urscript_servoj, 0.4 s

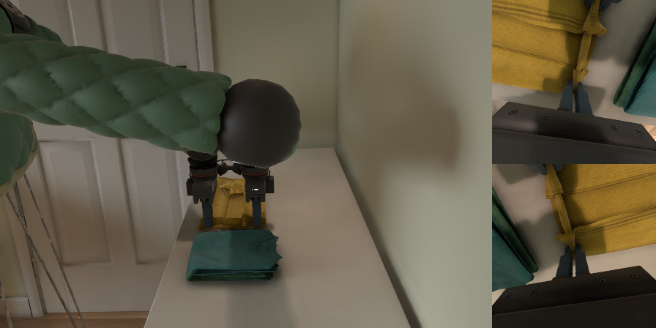R joints 78 19 -107 101 74 -72 -83, 657 85 777, 0 0 -100, 19 98 0, 7. L joints 42 42 -72 124 53 -95 63, 536 108 778, 0 -1 -100, -19 -98 1, 6. Torso joints 725. Base. Camera 493 -974 1314, 13 93 -34, 99 -15 -5
servoj([1.3651, 0.3286, -1.8727, 1.7550, 1.2905, -1.2524, -1.4448]) # right
rq_move(239) # right
servoj([0.7390, 0.7379, -1.2535, 2.1646, 0.9176, -1.6535, 1.1029]) # left
rq_move(240) # left
set_torso([0.725])
set_base([0.000, 0.000, 0.0000])

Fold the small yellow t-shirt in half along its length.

servoj([1.3845, 0.3432, -1.8592, 1.7838, 1.3053, -1.2723, -1.4383]) # right
rq_move(245) # right
servoj([0.7556, 0.7332, -1.2382, 2.1896, 0.9421, -1.6876, 1.1211]) # left
rq_move(255) # left
set_base([0.000, 0.000, 0.0004])
